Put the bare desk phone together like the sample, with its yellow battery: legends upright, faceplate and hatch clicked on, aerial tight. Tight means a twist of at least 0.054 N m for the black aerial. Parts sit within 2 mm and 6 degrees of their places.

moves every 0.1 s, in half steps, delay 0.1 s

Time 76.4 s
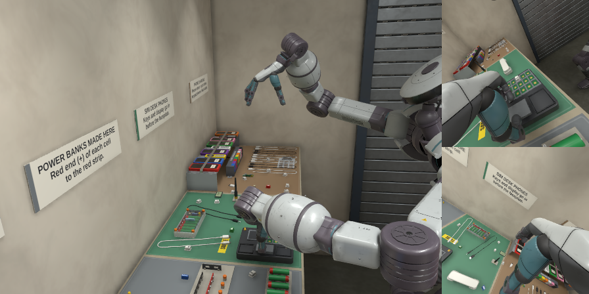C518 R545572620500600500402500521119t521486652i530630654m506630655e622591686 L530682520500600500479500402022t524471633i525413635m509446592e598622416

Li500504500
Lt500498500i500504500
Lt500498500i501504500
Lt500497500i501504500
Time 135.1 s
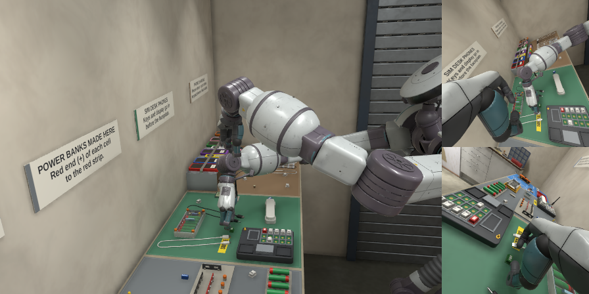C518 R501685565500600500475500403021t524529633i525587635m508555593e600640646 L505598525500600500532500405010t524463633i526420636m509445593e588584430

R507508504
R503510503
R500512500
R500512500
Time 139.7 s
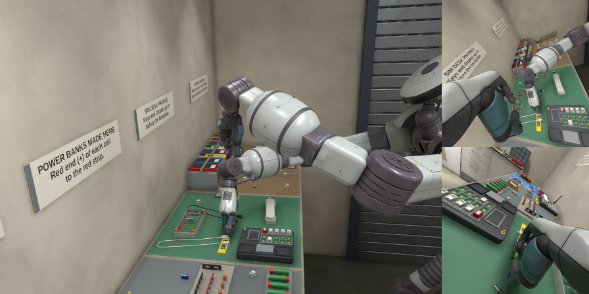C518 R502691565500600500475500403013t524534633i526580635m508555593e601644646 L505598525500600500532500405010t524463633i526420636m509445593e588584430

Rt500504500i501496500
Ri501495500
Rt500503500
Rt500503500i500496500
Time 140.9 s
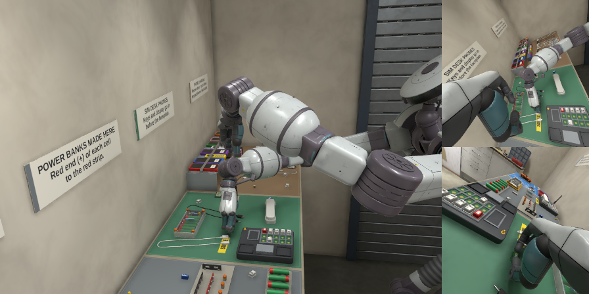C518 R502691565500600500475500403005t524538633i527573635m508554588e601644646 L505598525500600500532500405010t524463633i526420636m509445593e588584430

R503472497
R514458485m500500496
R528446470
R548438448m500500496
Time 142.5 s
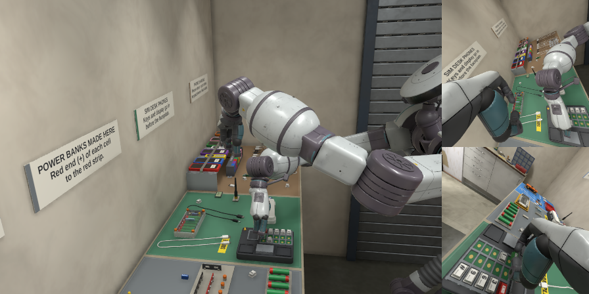C518 R530678534500600500475500403006t524538633i527573635m508556578e601643647 L505598525500600500532500405010t524463633i526420636m509445593e588584430

R501522504500504500500
R500516502
R500514500
R500510500
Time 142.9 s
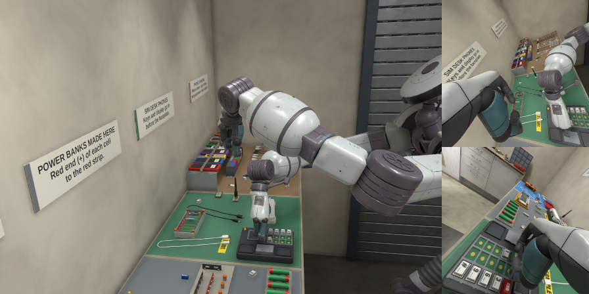C518 R530682535500600500473500404006t524538633i527573635m508556578e603646648 L506598525500600500532500405010t524463633i526420636m509445593e588584430

hold
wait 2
Rt500503499i500498499
Rt499500500i500499500
Rt500499500i500501500
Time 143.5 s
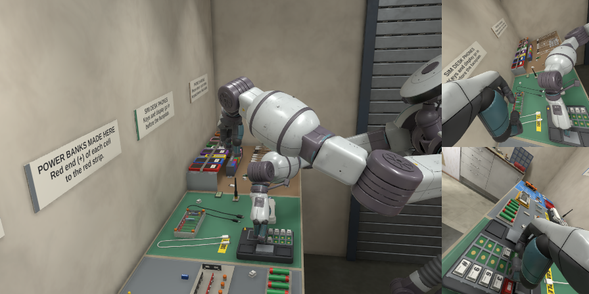C518 R530684535500600500473500404006t524538633i527573636m508556578e603646648 L505598525500600500532500405010t524463633i526420636m509445593e588584430

hold
Rt500498500i500502500
Rt500497500i499506500m500499506
Rt500498500m500499507
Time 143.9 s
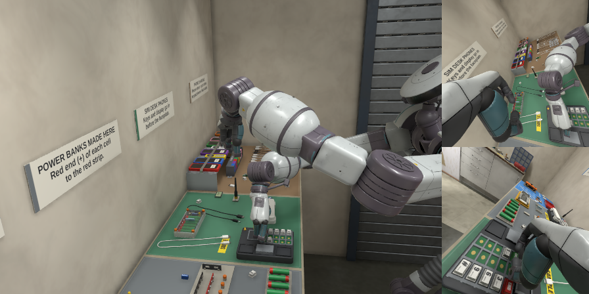C518 R530684535500600500473500404007t524537633i527574636m508556578e603646648 L505598525500600500532500405010t524463633i526420636m509445593e588584430

Rt501500500m500500507
Rm500500507
Rt500502500m500500507
R500494500t500501500m500499506
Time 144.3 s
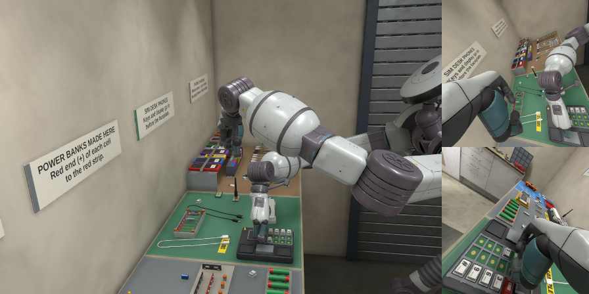C518 R530684535500600500473500404011t524536633i526579636m508555586e603646648 L505598525500600500532500405010t524463633i526420636m509445593e588584430

R500482500
R494470509500506500500
R484464525500514500500m500500501e499474520
R467464551500530500500
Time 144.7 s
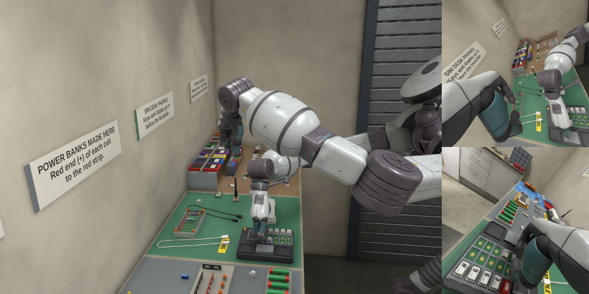C518 R530680535500600500471500404010t524537633i526579636m508554592e602645648 L505598525500600500532500405010t524463633i526420636m509445593e588584430

R449470582500548500500
R435478603500558500500
R432482609500560500500
R432488607502560500500
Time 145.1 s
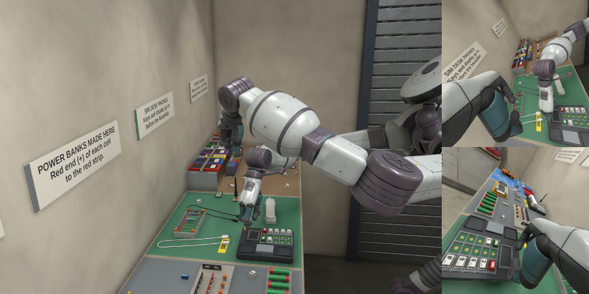C518 R520673551500600500442500418010t524537633i526579636m508554593e605640658 L506598525500600500532500405010t524463633i526420636m509445593e588584430

R432494607502562500500e516482537
R432498607502562500500e513482530
R432500609501562502500e509486521
R430500608501562502500
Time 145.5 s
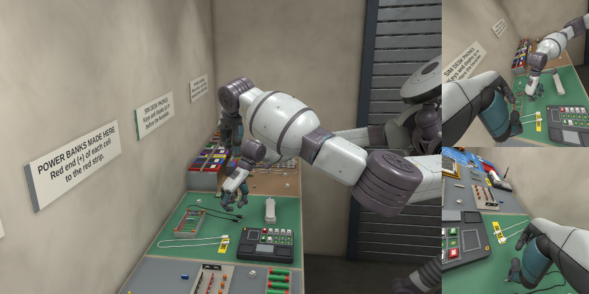C518 R506672575501600500412501453010t524537633i526579636m508554593e609636666 L505598525500600500532500405010t524463633i526420636m509445593e588584430

R430502608502562500500
R432504607504562501500
R432506607503564503500e488486489
R432512607503562503500e482484481
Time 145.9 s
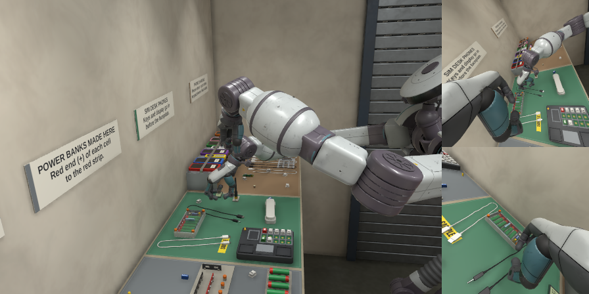C518 R491672599501600499400501498010t524537633i526579636m508554593e609634667 L506598525500600500532500405010t524463633i526420636m509445593e588584430

R433522605504560501500
R437532596502556500500
R444538583504550501500
R457538564504540501500
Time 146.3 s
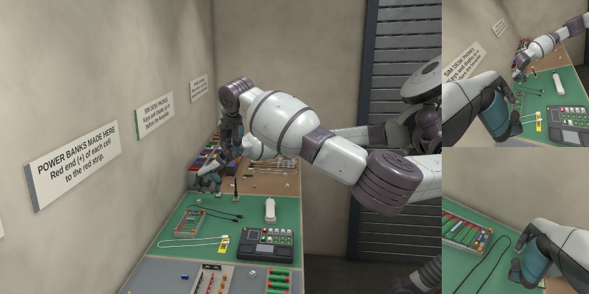C518 R475677624501600498411502546010t524537633i526579636m508554593e603633658 L506598525500600500532500405010t524463633i526420636m509445593e588584430

R471532544503526503500
R483522527503516503500
hold
hold
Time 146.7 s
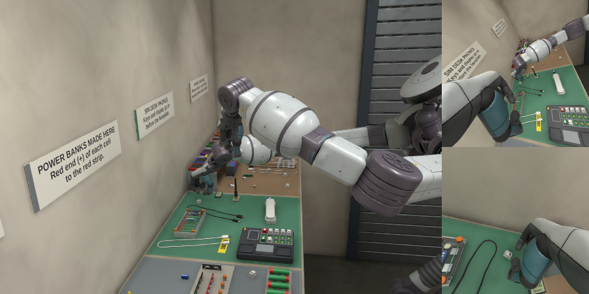C518 R470682633500600499421501561010t524537633i526579636m508554593e601633653 L505598525500600500532500405010t524463633i526420636m509445593e588584430

hold
hold
hold
hold
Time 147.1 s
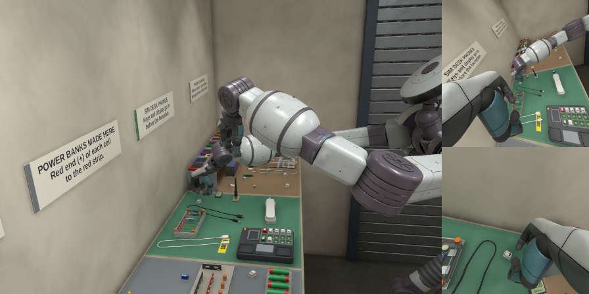C518 R470683633500600500421500561010t524537633i526579636m508554593e601633653 L505598525500600500532500405010t524463633i526420636m509445593e588584430

hold
R484514496
R473528493
R479532493
R491528496500502500500
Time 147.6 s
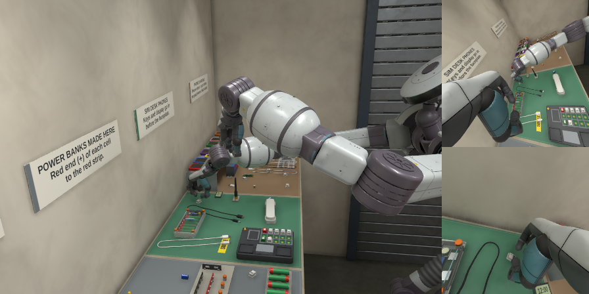C518 R466687632500600500421500561010t524537633i526579636m508554593e599634648 L505598525500600500532500405010t524463633i526420636m509445593e588584430

R500520500
R501512502500500500500e500500500
R502506500e500496502
hold
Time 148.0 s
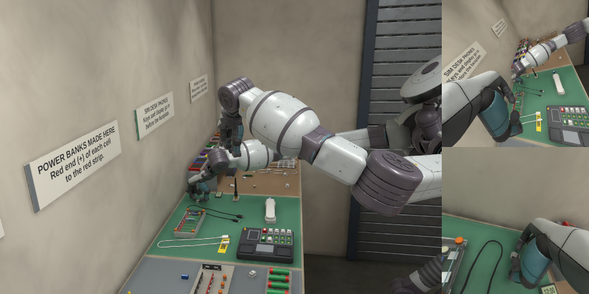C518 R466690632500600500421501562010t524537633i526579636m508554593e599635647 L506598525500600500532500405010t524463633i526420636m509445593e588584430

hold
hold
hold
R500500502
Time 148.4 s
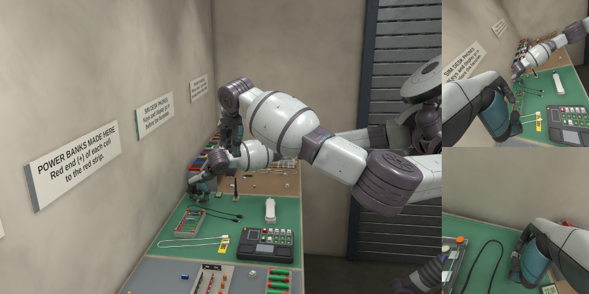C518 R466691632500600500421500562010t524537633i526579636m508554593e599635647 L505598525500600500532500405010t524463633i526420636m509445593e588584430

Rt500503500i500496500
Rt500505500i501495500
Ri501495500
Rt500503500i501495500
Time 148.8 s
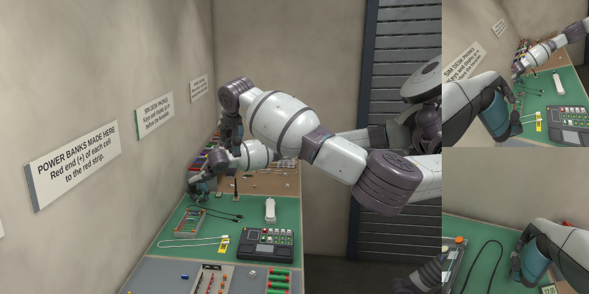C518 R466691632500600500421500562005t524540633i527576636m508554593e599635647 L505598525500600500532500405010t524463633i526420636m509445593e588584430

Rt500502500i500495500
Rt500502500i500495500
Rt500503500i501495500
Rt500500499i500498499
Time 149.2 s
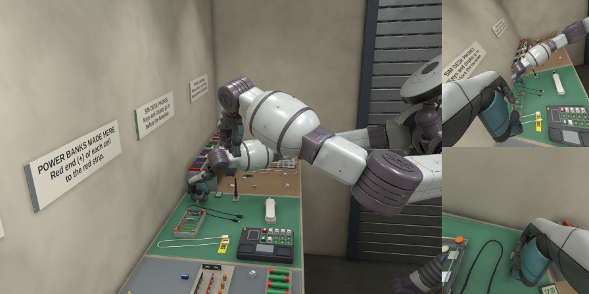C518 R466691632500600500421500562000t524542634i527571636m508554593e599635647 L506598525500600500532500405010t524463633i526420636m509445593e588584430

Rt501502498i501497498m500500498
Rt501504497i501496497m500499496
Ri501497498
Rt500506498i500495498m500500496
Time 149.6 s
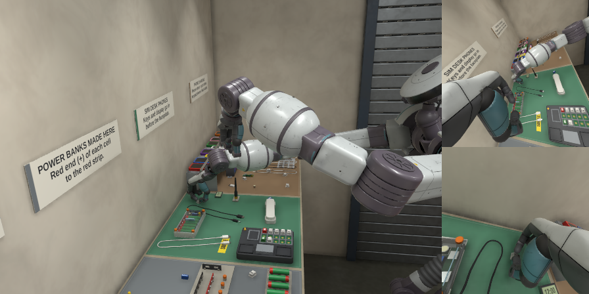C518 R466691632500600500421500562000t524542633i528570636m508554589e599635647 L505598525500600500532500405010t524463633i526420636m509445593e588584430

Rm500500496
Rm500500496
hold
Rt501505498i501495497m500500496
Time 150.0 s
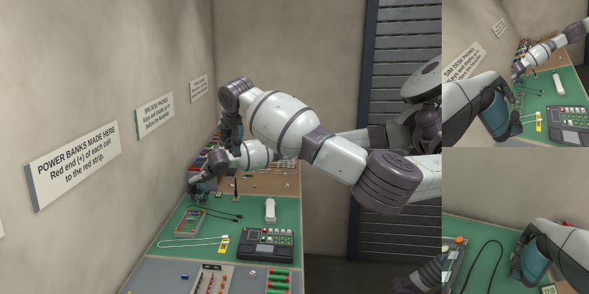C518 R466691632500600500421500562000t524542634i527570636m509554585e599635647 L506598525500600500532500405010t524463633i526420636m509445593e588584430

hold
Rm500500496
hold
Rm500501497
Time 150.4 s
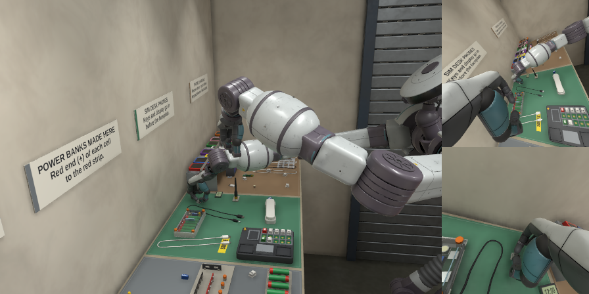C518 R466691632500600500421500562000t524542634i527570636m509554581e599635647 L505598525500600500532500405010t524463633i526420636m509445593e588584430

hold
hold
R500488500
R502476499500498500500
R511460488500486500500
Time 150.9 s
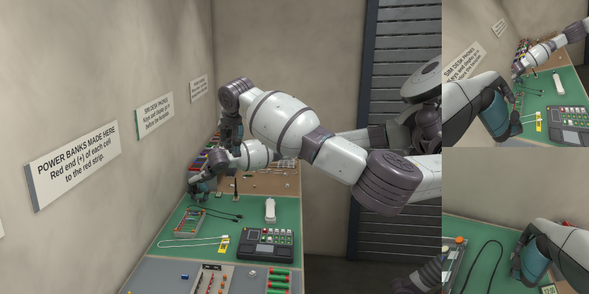C518 R466689632500600500421500562000t524542634i527570636m509555579e599634648 L505598525500600500532500405010t524463633i526420636m509445593e588584430

R525454475500472500500
R542452457500452500500
R558460442498436500500e539500576
R564468433498428500500e540498572
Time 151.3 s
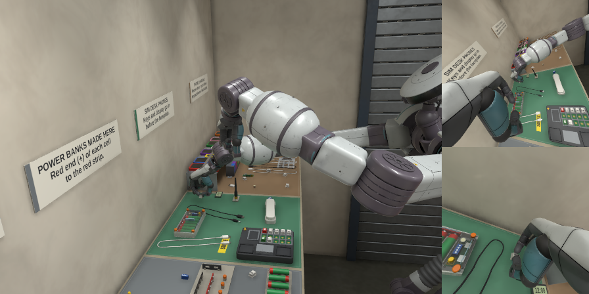C518 R471680627500600501410499544000t524542634i527570636m509555579e603633656 L505598525500600500532500405010t524463633i526420636m509445593e588584430

R564474431499426498500e534504554
R563482429497424497500e529510540
R562488431497424497500e522510528
R564494433497426497500e516510518
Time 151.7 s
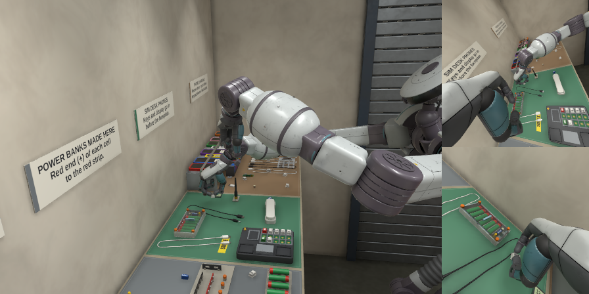C518 R485674612499600501400499490000t524542634i527570636m509555579e611634669 L506598525500600500532500405010t524463633i526420636m509445593e588584430

R564496431497426497500e510510509
R562498431497426497500e504512499
R562500431497426497500e496510491
R563502429497424497500
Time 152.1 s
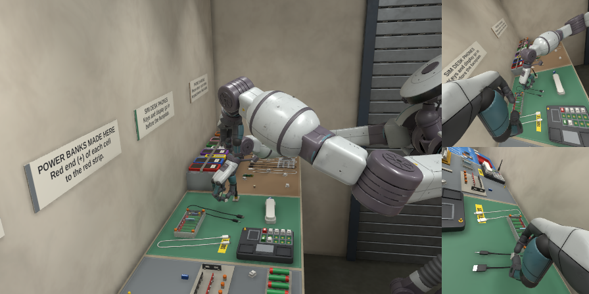C518 R498673597499600501421500439000t524542634i527570636m509555579e613636671 L506598525500600500532500405010t524463633i526420636m509445593e588584430

R563502429499424498500
R562500431499426498500
R563498429499426496500
R563500429499426496500
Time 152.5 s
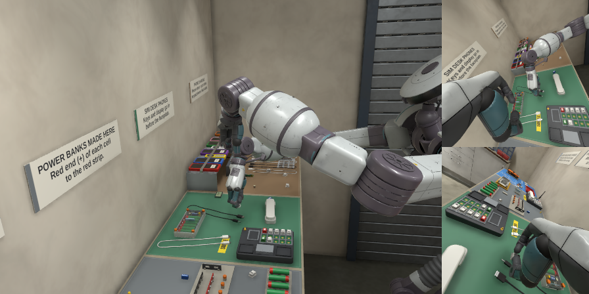C518 R512673582499600501465500406000t524542634i527570636m509555579e610639666 L505598525500600500532500405010t524463633i526420636m509445593e588584430

R563502429499426498500e466500444
R564502431499426498500e467496442
R565498430499424496500e465496434
R563500429501424496500e464496427
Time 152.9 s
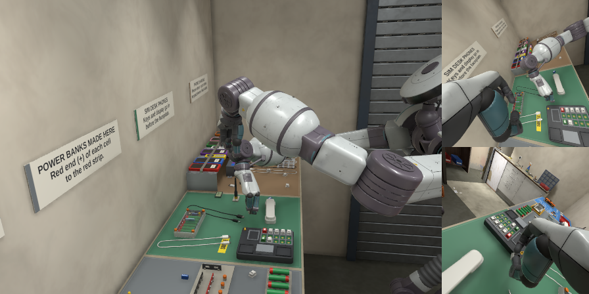C518 R527673565499600500526500404000t524542634i527570636m509555579e602639652 L505598525500600500532500405010t524463633i526420636m509445593e588584430

R563502429500426498500e465494425
R563506429500426498500e466478430
R562510431500426498500e467466432
R557516438500434498500e468458437
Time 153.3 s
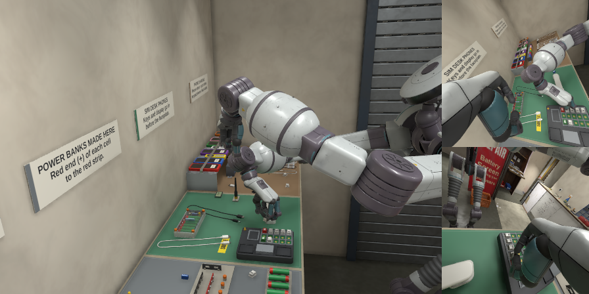C518 R539674552499600499569500427000t524542634i527570636m509555579e597637642 L505598525500600500532500405010t524463633i526420636m509445593e588584430

R550520447500444498500e472452446
R539518460502456499500e480458456
R525512473500470498500e486476466
R512506486500484498500
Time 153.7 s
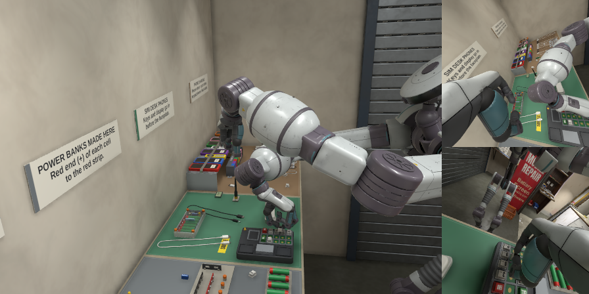C518 R549678540499600500593501463000t524542634i527570636m509555579e592628631 L505598525500600500532500405010t524463633i526420636m509445593e588584430

R503502497
hold
hold
hold
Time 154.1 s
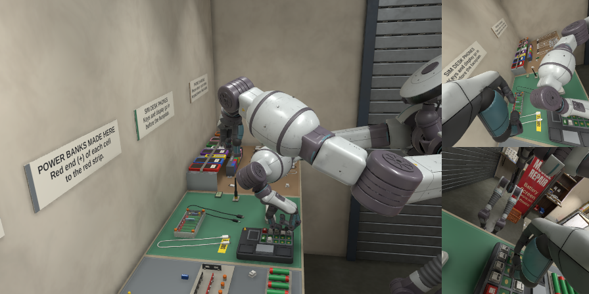C518 R551678539500600500595500470000t524542634i527570636m509555579e591627628 L505598525500600500532500405010t524463633i526420636m509445593e588584430

Re497478503
Re496458507
R500498500t502506498i501496498m500501499e493442504
Re495446503
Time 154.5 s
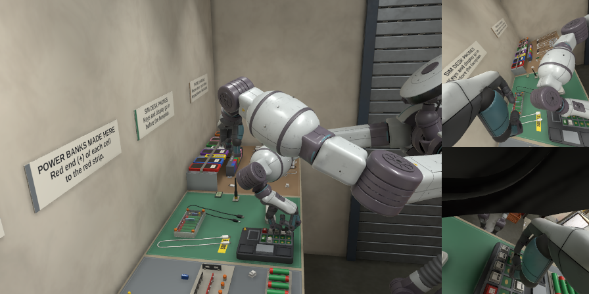C518 R551678538500600500595500470000t524542634i527570636m509555579e590619629 L505598525500600500532500405010t524463633i526420636m509445593e588584430

Re496448501
Re498464501
hold
hold
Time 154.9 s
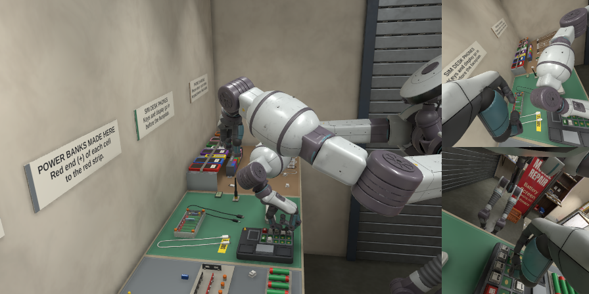C518 R551678538500600500595500470001t525542634i527570636m509556578e589612629 L506598525500600500532500405010t524463633i526420636m509445593e588584430

hold
hold
R496512501500494500500
R494520500500490500500
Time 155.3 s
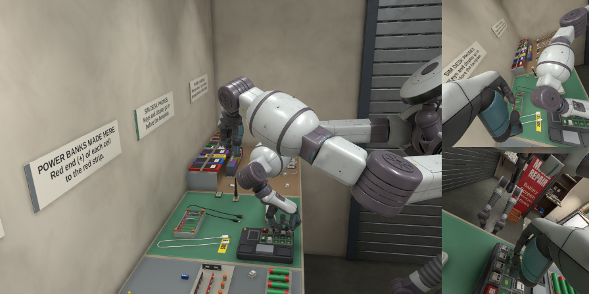C518 R551679539500600500596500471001t525542634i527571636m509556578e589613628 L506598525500600500532500405010t524463633i526420636m509445593e588584430

R497522497500492500500
R499516498
R500514500
R500510502
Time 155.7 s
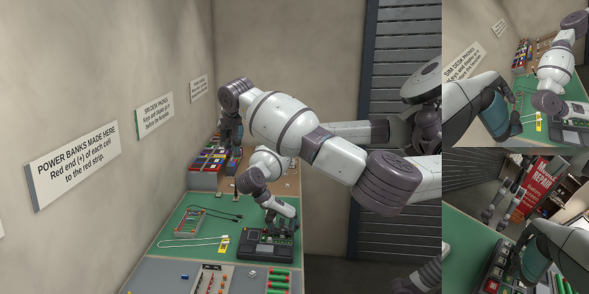C518 R550683538500600500597500475001t525542634i527571636m509556578e589615627 L505598525500600500532500405010t524463633i526420636m509445593e588584430

hold
hold
Rt501504498i500496498
Rt500501499i500499499
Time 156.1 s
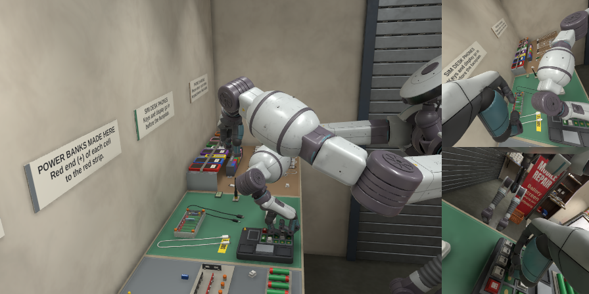C518 R550684538500600500597500475001t525542634i527571636m509556578e589615626 L505598525500600500532500405010t524463633i526420636m509445593e588584430

Rt500499500i500501500
hold
R500500500t500499500i500502500
Rt500497500i500505500m500499505
